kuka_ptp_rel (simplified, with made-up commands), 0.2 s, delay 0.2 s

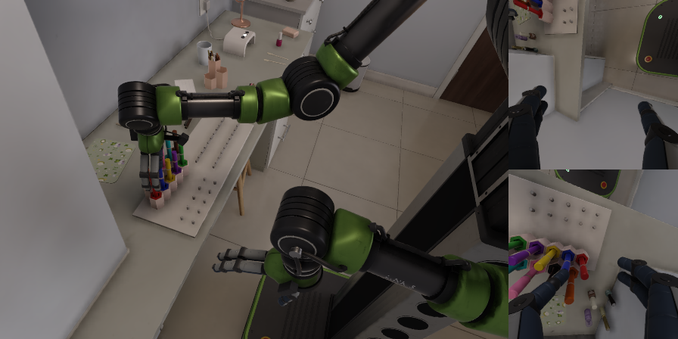R joints -30 27 65 -29 -96 -82, 565 27 155, -6 18 -98, -33 92 19, 69, tips 0 -44 145, 12 43 147, -12 43 147. L joints 0 -42 140 0 -110 0, 246 222 207, 47 0 -88, -88 0 -47, 126, tips 0 75 145, 12 -74 147, -12 -74 147. Torso joints 740. Base. Camera 231 463 785, 13 -65 -75, -95 -31 11

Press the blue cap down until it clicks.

R: PTP_REL {A1 0.08, A2 0.07, A3 -0.15, A4 0.03, A5 0.08, A6 -0.05}
R: GRIP(70.3)
L: PTP_REL {A1 -0.13, A2 0.14, A3 0.00, A4 0.01, A5 -0.18, A6 0.13}
